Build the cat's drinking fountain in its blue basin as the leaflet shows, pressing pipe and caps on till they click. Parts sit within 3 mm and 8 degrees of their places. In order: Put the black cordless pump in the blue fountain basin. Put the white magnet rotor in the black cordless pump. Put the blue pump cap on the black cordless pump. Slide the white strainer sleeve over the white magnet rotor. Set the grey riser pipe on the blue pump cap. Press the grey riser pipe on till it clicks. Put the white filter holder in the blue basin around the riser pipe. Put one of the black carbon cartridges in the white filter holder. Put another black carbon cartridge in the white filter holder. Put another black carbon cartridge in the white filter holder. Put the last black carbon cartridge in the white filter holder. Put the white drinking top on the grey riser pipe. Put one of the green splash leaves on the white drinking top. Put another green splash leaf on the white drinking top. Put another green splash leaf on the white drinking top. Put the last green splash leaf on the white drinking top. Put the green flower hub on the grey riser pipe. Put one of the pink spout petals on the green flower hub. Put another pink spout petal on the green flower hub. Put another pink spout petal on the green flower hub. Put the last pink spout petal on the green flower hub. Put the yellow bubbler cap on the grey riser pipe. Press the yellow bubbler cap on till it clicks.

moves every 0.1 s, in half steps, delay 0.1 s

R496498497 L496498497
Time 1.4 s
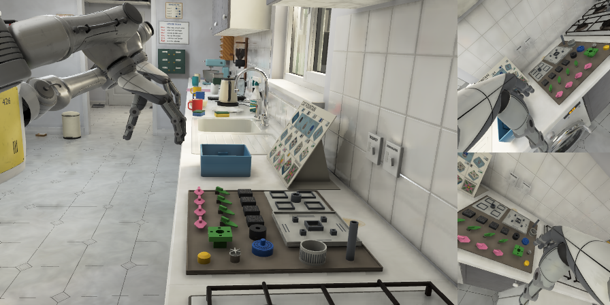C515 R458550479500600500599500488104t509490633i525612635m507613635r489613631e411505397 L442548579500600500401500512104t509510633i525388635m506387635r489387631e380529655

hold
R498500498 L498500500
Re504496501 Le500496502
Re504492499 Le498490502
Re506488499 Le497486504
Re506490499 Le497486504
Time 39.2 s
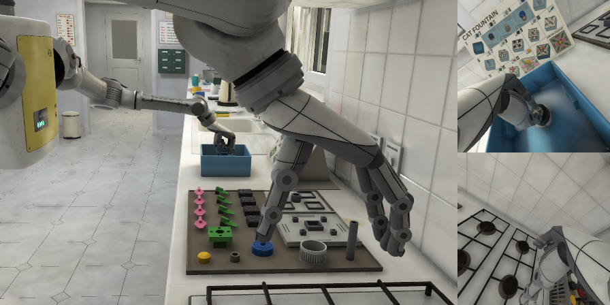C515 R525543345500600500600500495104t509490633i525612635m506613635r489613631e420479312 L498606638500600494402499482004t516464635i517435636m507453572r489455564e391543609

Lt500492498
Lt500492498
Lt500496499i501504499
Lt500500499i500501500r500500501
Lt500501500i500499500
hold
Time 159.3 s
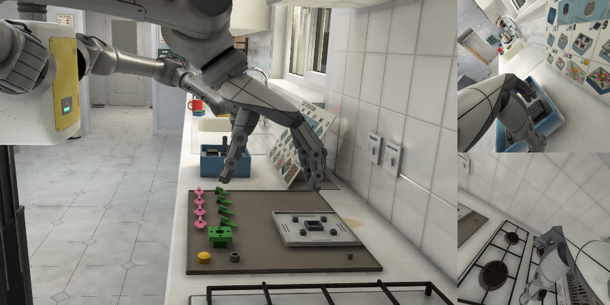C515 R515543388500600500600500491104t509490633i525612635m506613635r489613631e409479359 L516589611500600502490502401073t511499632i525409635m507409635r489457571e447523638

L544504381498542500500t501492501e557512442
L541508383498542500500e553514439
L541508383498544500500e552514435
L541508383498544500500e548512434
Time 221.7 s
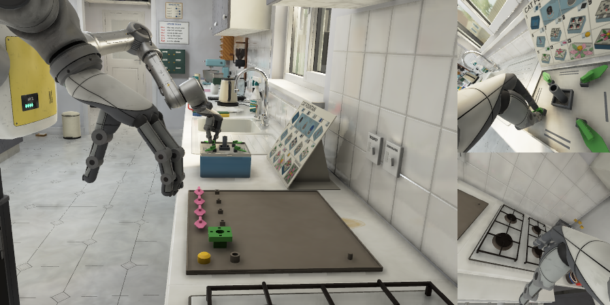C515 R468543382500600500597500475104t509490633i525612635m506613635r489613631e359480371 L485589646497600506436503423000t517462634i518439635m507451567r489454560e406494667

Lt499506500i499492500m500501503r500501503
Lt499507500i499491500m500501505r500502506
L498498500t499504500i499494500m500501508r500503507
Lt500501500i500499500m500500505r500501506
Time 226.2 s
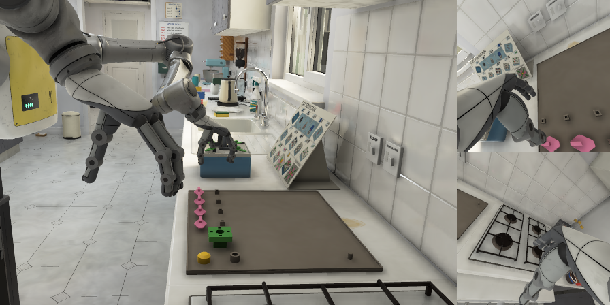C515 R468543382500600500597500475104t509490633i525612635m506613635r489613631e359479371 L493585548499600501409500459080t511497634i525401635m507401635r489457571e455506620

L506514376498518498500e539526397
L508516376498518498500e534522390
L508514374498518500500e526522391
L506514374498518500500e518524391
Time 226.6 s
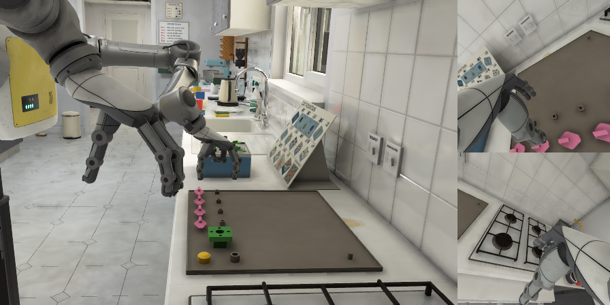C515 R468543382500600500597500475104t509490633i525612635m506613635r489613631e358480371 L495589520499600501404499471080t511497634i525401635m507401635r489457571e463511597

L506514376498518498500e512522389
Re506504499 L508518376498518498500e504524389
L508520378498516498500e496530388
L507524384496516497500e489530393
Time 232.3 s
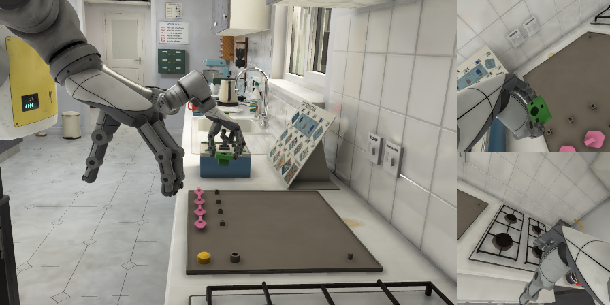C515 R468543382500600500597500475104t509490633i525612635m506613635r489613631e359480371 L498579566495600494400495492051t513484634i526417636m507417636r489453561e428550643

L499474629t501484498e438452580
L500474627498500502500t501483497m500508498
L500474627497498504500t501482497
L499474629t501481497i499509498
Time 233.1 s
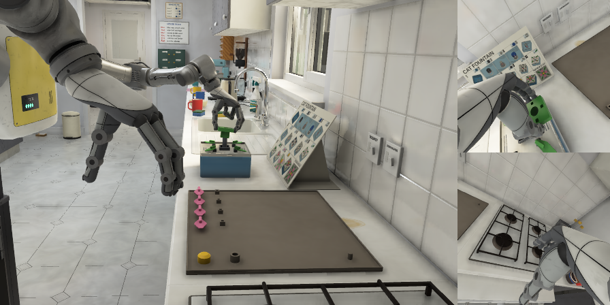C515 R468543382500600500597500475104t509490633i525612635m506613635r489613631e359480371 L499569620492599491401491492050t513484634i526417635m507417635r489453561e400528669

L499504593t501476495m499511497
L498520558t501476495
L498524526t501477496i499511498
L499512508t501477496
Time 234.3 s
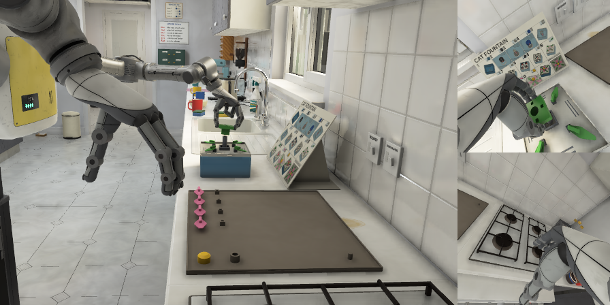C515 R468543382500600500597500475104t509490633i525612635m506613635r489613631e359480371 L499573637491599491401490491050t513484634i526417635m507417635r489453561e395526671

L498506500t502477496
L498504500t502477496
L496502499t502477496
L491502495t502477496
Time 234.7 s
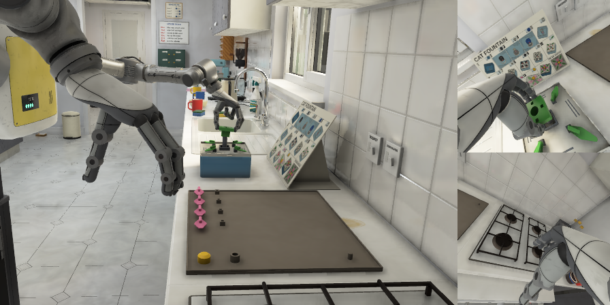C515 R468543382500600500597500475104t509490633i525612635m506613635r489613631e359480371 L499575637491599491401491491050t513484634i526417635m507417635r489453561e395527671

L488500488t502477496
L488500488507500497500t502477496
L491498493511500492500t502477496m499511498
L496502499t502477496
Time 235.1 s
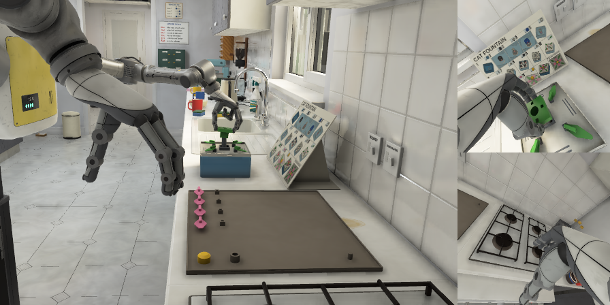C515 R468543382500600500597500475104t509490633i525612635m506613635r489613631e359480371 L497575635493600494401493490050t513484634i526417635m507417635r489453561e393527672

L503504507503500496500t502477496
Lt502477496
Lt502478496
L498498502t502478496
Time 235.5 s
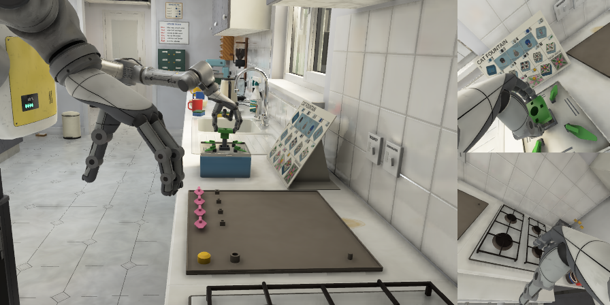C515 R468543382500600500597500475104t509490633i525612635m506613635r489613631e359480371 L498576636496600497401495490050t513484634i526417635m507417636r489453561e393528671

Lt502478496
Lt502479496m500510497
Lt502479496
L496506499t502479497i498510499
L496518501498500500500t502477496i498511498
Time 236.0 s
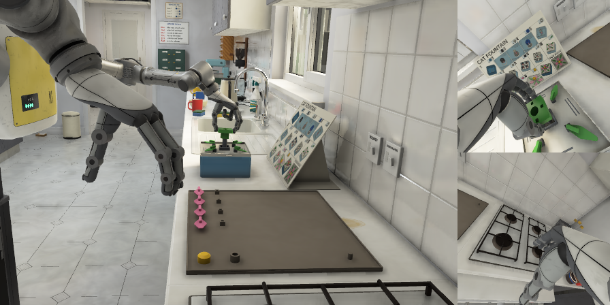C515 R468543382500600500597500475104t509490633i525612635m506613635r489613631e359480371 L498576636496600497401496490050t513484634i526417635m508417635r489453561e393528672

L496526501496500499500t502476495m499511497
L496528501496500501500t502476495i499512498
L496526501t502475495
L498518502498500500500t502475495m500512497
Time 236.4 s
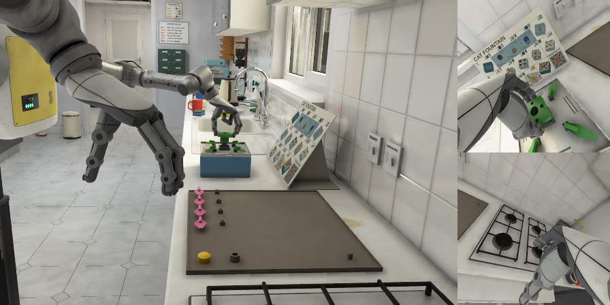C515 R468543382500600500597500475104t509490633i525612635m506613635r489613631e359480371 L498582636495600494401494490050t513484634i525417635m507417635r489453561e392531671

L498510502t502475495
L498506500t502476495
L500502502t502476496m499511497
L503500508t502476496
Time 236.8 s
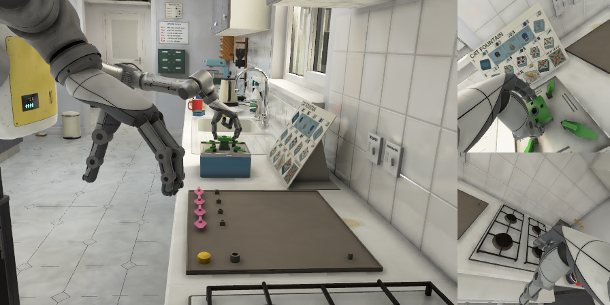C515 R468543382500600500597500475104t509490633i525612635m506613635r489613631e359480371 L498584636495600494401495490050t513484634i525417635m507417635r489453561e392533671

L503500508t502477496
L501500506t502477496i499511498
L499502504t502477496
L498504502504500499500t502477496
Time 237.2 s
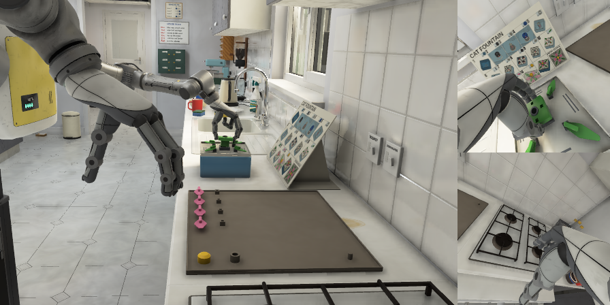C515 R468543382500600500597500475104t509490633i525612635m506613635r489613631e359480371 L499584637495600494401495490050t513484634i526418635m507417635r489453561e393533671

L496506499507500497500t502477496
L495508495509500495500t502477496
L495506495509500495500t502476496
Lt502476496
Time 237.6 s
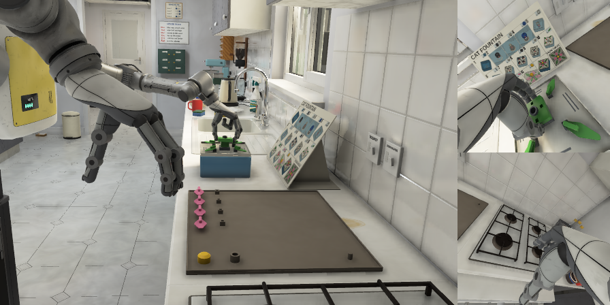C515 R468543382500600500597500475104t509490633i525612635m506613635r489613631e359480371 L498586636497600499401497490050t513484634i526417635m507417635r489453561e392535670

L496498499502500498500t502476496
Lt502476496
Lt502476496
L498500500502500498500t502476496
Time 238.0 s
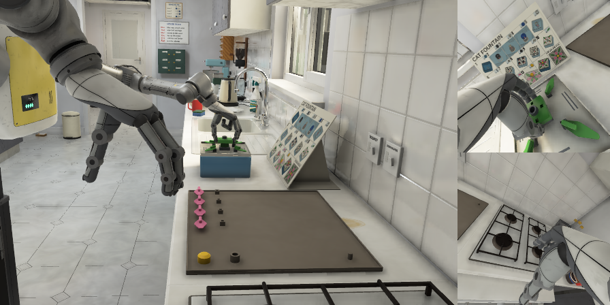C515 R468543382500600500597500475104t509490633i525612635m506613635r489613631e359480371 L498586636498600500400499490050t513484634i525417635m507417635r489453561e392535670

L496504497508500499500t502476496e507502497
L497508495510500499500t502476496
L496506497506500499500t502476496
L496504499t502476496
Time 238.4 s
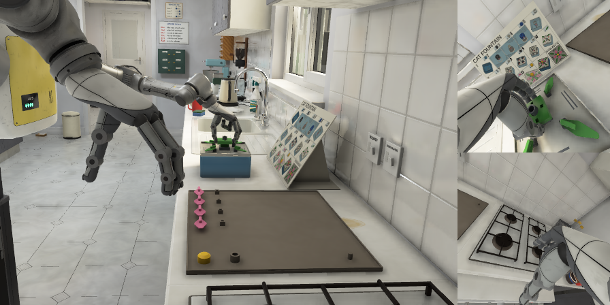C515 R468543382500600500597500475104t509490633i525612635m506613635r489613631e359479371 L498587636499600505400500490050t513484634i525417635m507417635r489453561e393536670

Lt502476496
Lt502476496
Lt502476496
Lt502476495
Lt501488499i499506500m500506499
L498500502t500500501i500501500m500501500
Lt500501500i500499500m500499500
hold
L498498502t500500499i500499500m500499500
Lt500501500i500499500m500499500
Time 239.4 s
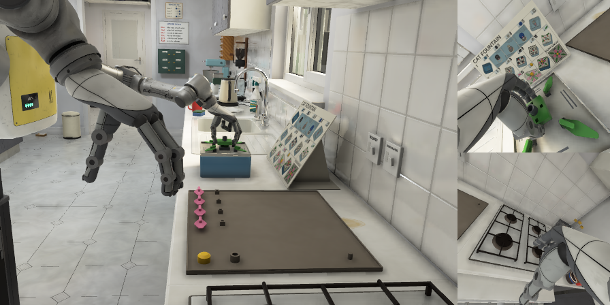C515 R468543382500600500597500475104t509490633i525612635m506613635r489613631e359479371 L498588636499600506400500490055t513486634i525415635m507415635r489453561e393536670

L498496500t499504500i500495500m500495500
L498494500i500495500m500495500r500502505
L498482500r500503507
L498462502498500500500t500501500r500503507
L498448502494500499500t500499500r500501505
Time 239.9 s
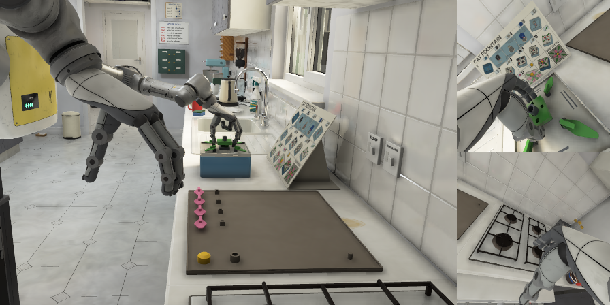C515 R468543382500600500597500475104t509490633i525612635m506613635r489613631e359479371 L498585636499600506400500490063t512489634i526410635m507410635r489456566e393533670

L498446502490500499500t500499500r500500504
L496460501492500499500
L498480502
L498494502498500500500
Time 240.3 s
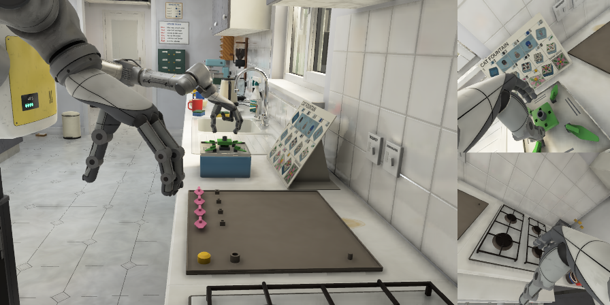C515 R468543382500600500597500475104t509490633i525612635m506613635r489613631e359479371 L498576636500600501400500490063t512489634i525410635m507410635r489457571e392528672

hold
hold
Lt500501500i500498500m500501500
Lt499505501i498493501m499513495
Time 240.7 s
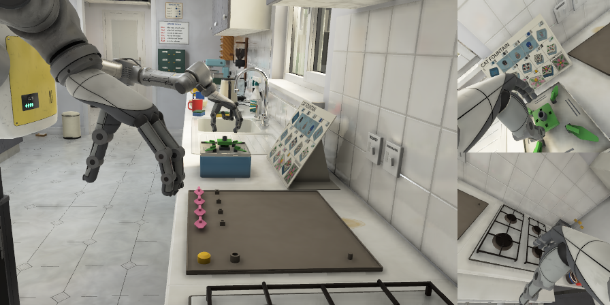C515 R468543382500600500597500475104t509490633i525612635m506613635r489613631e359479371 L498576636500600500400500490063t512489634i526409635m507410635r489457571e392528672

Lt498513501i495486501m498532479
Lt497517499i493483499m499538460
Lt498515498i493487498m501526458
hold
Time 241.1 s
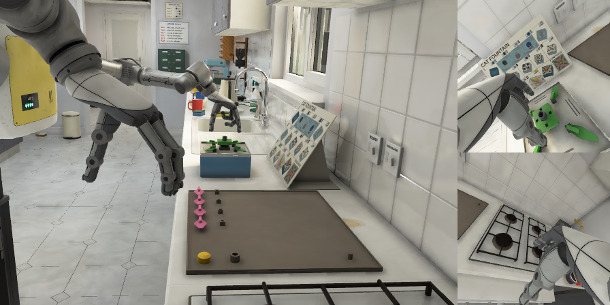C515 R468543382500600500597500475104t509490633i525612635m506613635r489613631e359479371 L498576636500600500400500490070t509507634i518390635m506451595r489457571e392528672

Lm501503489
Lm500501494
Lm500500495
L495496491500508500500t501494501i500503501
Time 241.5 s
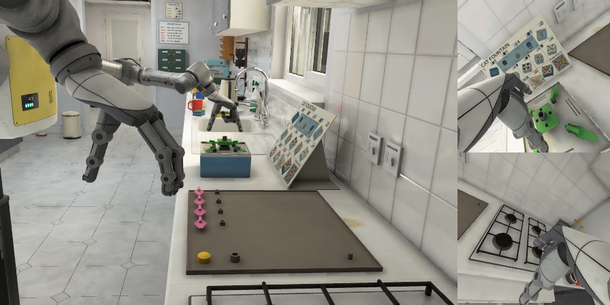C515 R468543382500600500597500475104t509490633i525612635m506613635r489613631e359479371 L498576636500600500400500490073t509510633i516388634m506454581r489457571e392528672

L492494475500522500500t501491501i500506501
L487496462500538500500t502489501i500509501
L485500453500552500500t502490500i500510500
L483506451500560500500t502490500i500510500
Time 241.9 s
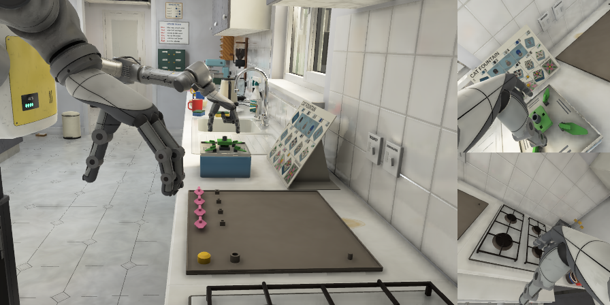C515 R468543382500600500597500475104t509490633i525612635m506613635r489613631e359479371 L496576629500600500401500516055t511498634i516399636m507453580r489457571e391525672

L485510451498562500500t502491500i500510500
L485512451498562500500t502490500i500510500
L485510451498562500500t502490500i500510500
L485512449498562500500t502491500i500510500
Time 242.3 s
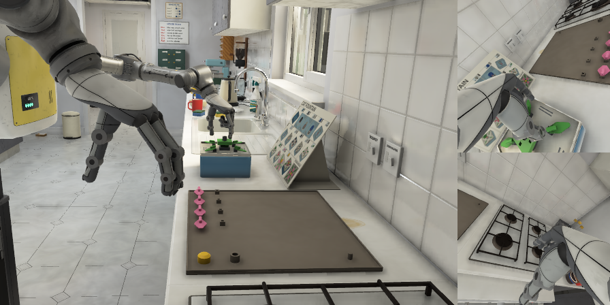C515 R468543382500600500597500475104t509490633i525612635m506613635r489613631e359479371 L493578618500600501418500558036t513485634i516412636m507453580r489457571e394524672

L485512449498562500500t501492500i500510500
L485514451498564500500t501493500i500511500
L485514451500562500500t501493500i500511500
L485514449500562500500t501492500i500506500
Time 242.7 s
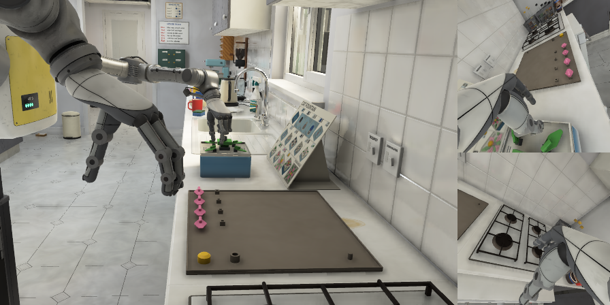C515 R468543382500600500597500475104t509490633i525612635m506613635r489613631e359479371 L490582608501600500452500588020t514476634i516426636m507453580r489457571e402528668

L485512449500562502500t500501500
L485514451500562502500t500491498i501513497m500500499r500500499
L485514451500564500500t500499500i500502500m500499500r500500501
L485514451500562500500t500499500i499500500r500500501
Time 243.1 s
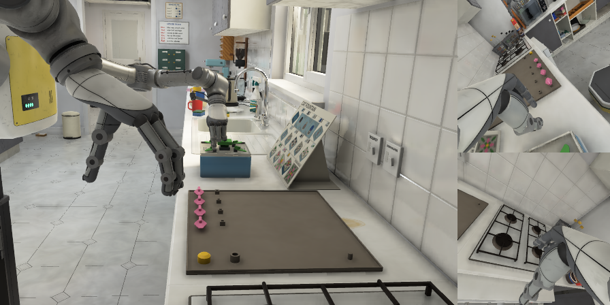C515 R468543382500600500597500475104t509490633i525612635m506613635r489613631e359479371 L488585597501600500497500600009t515469633i517435635m507453580r489457571e413534662

L485514451500562502500t500490498i501508498m500500499r500500499
L485514451500562502500t500499500i499498500m500500501r500500499
L485516451500562500500t500501501m500500501
L485516451502562500500i499493501m500500501r500500501
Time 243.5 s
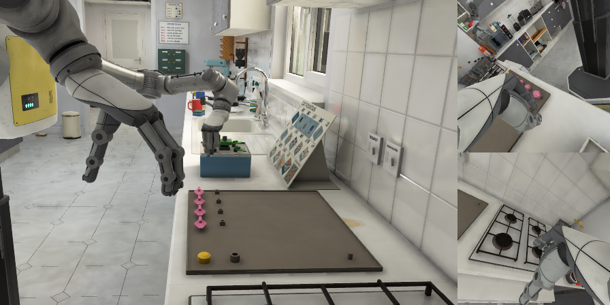C515 R468543382500600500597500475104t509490633i525612635m506613635r489613631e359479371 L485588587500600499541500591008t516467634i517433635m507453581r489457571e424539652

L485516451502562500500
L485516451502562500500
L485518453500560500500
L485518453500560500500e553494443
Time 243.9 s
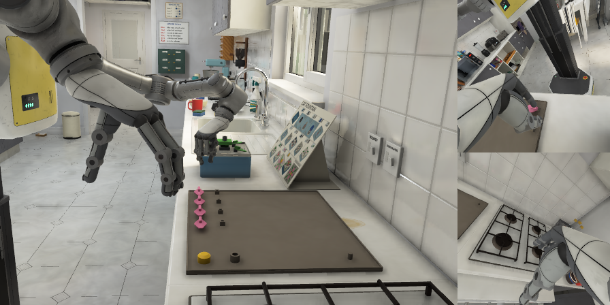C515 R468543382500600500597500475104t509490633i525612635m506613635r489613631e359479371 L482592576500600500577500563011t515469634i516431635m507453581r489457572e435543640

L484520455502560500500e555478443
L486520458502560500500e555466443
L486524458500562500500e555458441
L489528466500550500500e546460448
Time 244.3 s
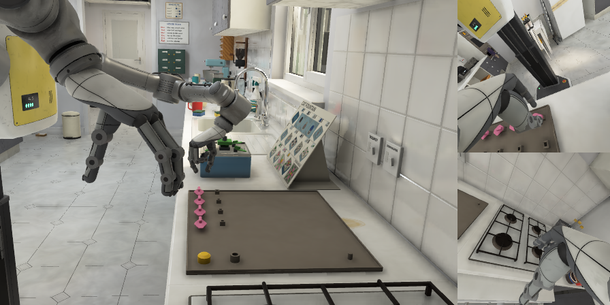C515 R468543382500600500597500475104t509490633i525612635m506613635r489613631e359479371 L480598566500600500597500523011t515469634i516431635m507453581r489457572e446536629

L492532475500528500500e528482462
L492526487500510500500
L494512497
L498502502
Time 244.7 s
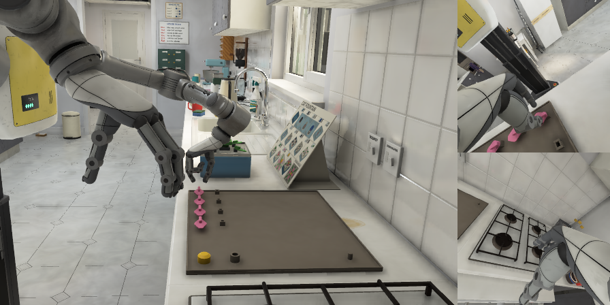C515 R468543382500600500597500475104t509490633i525612635m506613635r489613631e358479371 L478603562499600500600501510011t515469634i516431635m507453581r489457572e449534624

hold
hold
L500510502t501495500i500502501
L500522502t501494500i500504501
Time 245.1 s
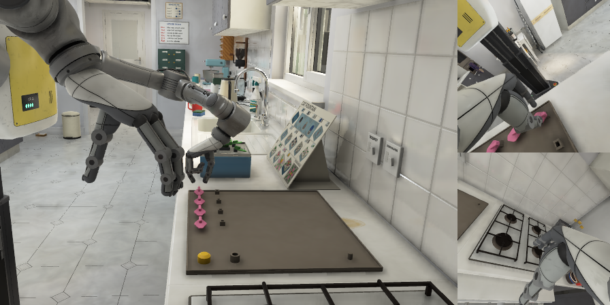C515 R468543382500600500597500475104t509490633i525612635m506613635r489613631e358479371 L479604562499600500600501510010t515468635i516431635m507453581r489457572e449535623

L500524502500502498500t501494500i500505500
L500520502t501495500i501507500
L498514502t501495500i501507500
L498510502t501495500i501507500
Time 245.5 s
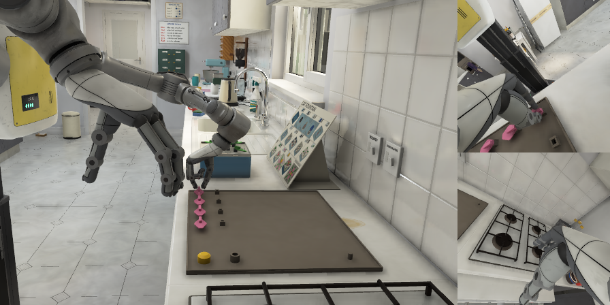C515 R468543382500600500597500475104t509490633i525612635m506613635r489613631e358479371 L479609562500600501600500509000t517461635i517438636m507453580r489457572e449537622

Lt501495500i500502499
Lt500497499i501507498
Lt501491497i502512496m500500497r500500497
Lt501486494i503518493
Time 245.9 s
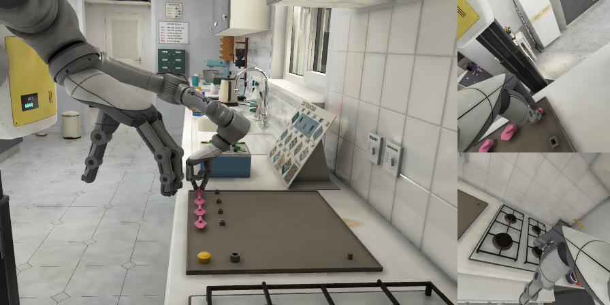C515 R468543382500600500597500475104t509490633i525612635m506613635r489613631e359479371 L479609562500600501600500509000t517459635i517439636m507453580r489457571e449538622

Lt501486494i503519493m500500496r500500497
Lt501485494m500500497r500500497
Lt501485495m500500497r500500497
Lt501485495m500500497r500500497
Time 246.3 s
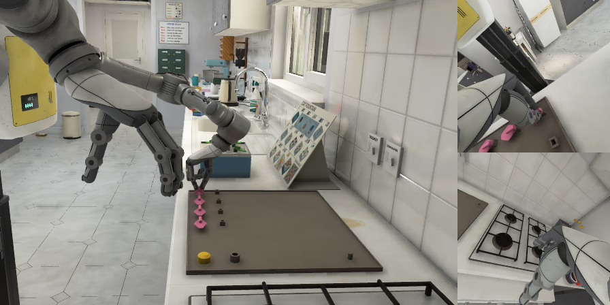C515 R468543382500600500597500475104t509490633i525612635m506613635r489613631e359480371 L479609562500600501600500509000t517459634i517440636m507453575r489456566e449538622

Lt501485495m500500497r500499497
Lt501485495m500500497r500499497
Lt501485495m500500497r500499497
L500498502t501485495m500500497
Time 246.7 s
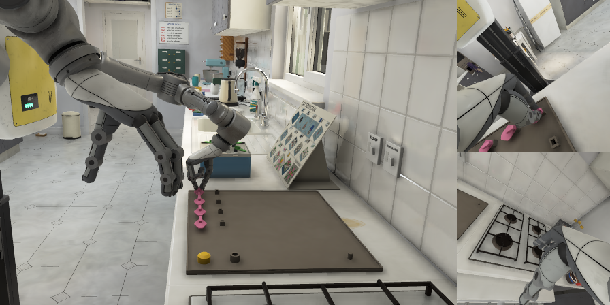C515 R468543382500600500597500475104t509490633i525612635m506613635r489613631e359480371 L479609562500600501600500509000t517458634i517440636m507453571r489455563e449538622

L500490502t501485495m500500497r500499498
L500480502t501485495m500499498
L497468504t501485495m500499498r500498499
L499456508500496500500t501485495
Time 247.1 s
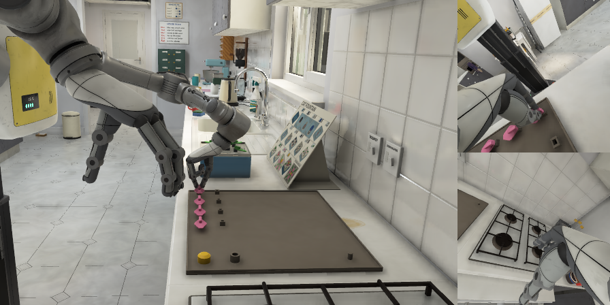C515 R468543382500600500597500475104t509490633i525612635m506613635r489613631e359479371 L479605562500600501600500509000t517459634i517440636m507452568r489454561e449536623

L504448517500490500500t501485494
L512442540502472498500t501485494
L521440566506454499500t501485494e480454554
L528444587506444499500t501484495
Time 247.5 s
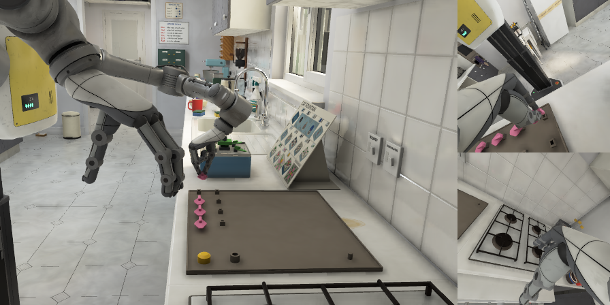C515 R468543382500600500597500475104t509490633i525612635m506613635r489613631e359479371 L482594570501600503596498528000t517459634i517441636m507451568r489453560e447528631

L531450593506442499500t501484495
L532456598508440499500t501484495
L534460598508440499500t501484495
L534464598508440501500t501484494e468466542
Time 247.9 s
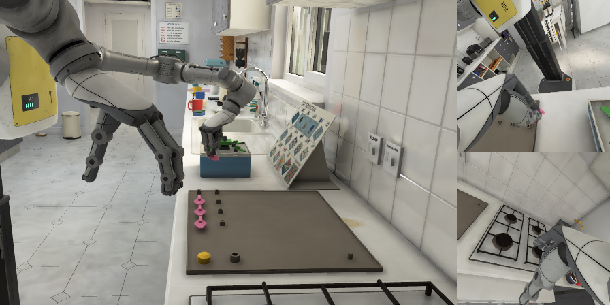C515 R468543382500600500597500475104t509490633i525612635m506613635r489613631e358479371 L489584590499600509575495566000t517459635i517441636m507451568r489453560e439520644

L534464598508440503500t501484494e471468534
L536466598508442503500t501484494e478472525
L536468600508442503500t501484495
L536470600508442503500t501484495
